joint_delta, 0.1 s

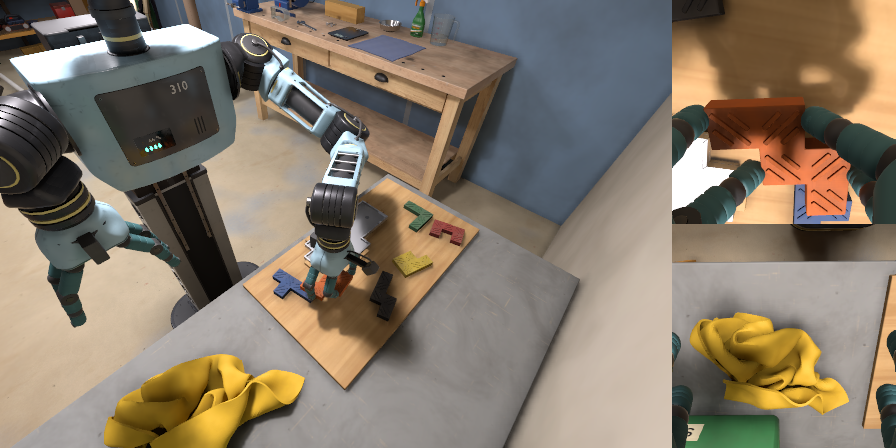R joints -14 134 29 129 -50 71 140, 351 -215 247, 0 0 -100, 0 100 0, 112, tips 19 -66 131, 19 66 131, -19 66 131, -19 -66 131. L joints 60 21 -62 88 -120 103 -24, 498 72 76, 1 0 -100, 16 -99 0, 50, tips 19 17 130, 19 -49 131, -19 -19 131, -19 47 132. Torso joints 722. Base. Camera 734 -195 634, -45 52 -73, 73 68 3

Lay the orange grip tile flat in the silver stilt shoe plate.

R500500500500500501500500 L501575468600552493253485t500489496i500518500m500514495r500483500 B500500500
